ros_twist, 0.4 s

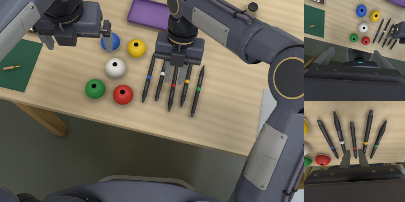R 440 -69 841, -42 5 -91, -12 -99 0, 22. L 425 135 1029, 0 0 -100, 0 -100 0, 110. Camera 115 -29 1635, 31 2 -95, 6 -100 0

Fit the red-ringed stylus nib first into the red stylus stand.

right_twist: {linear: {x: -0.008, y: 0.001, z: -0.047}, angular: {x: 0.00, y: 0.00, z: 0.00}}
right_gripper: {position: 0.022}
left_twist: {linear: {x: 0.000, y: 0.000, z: 0.000}, angular: {x: 0.00, y: 0.00, z: 0.00}}
left_gripper: {position: 0.110}
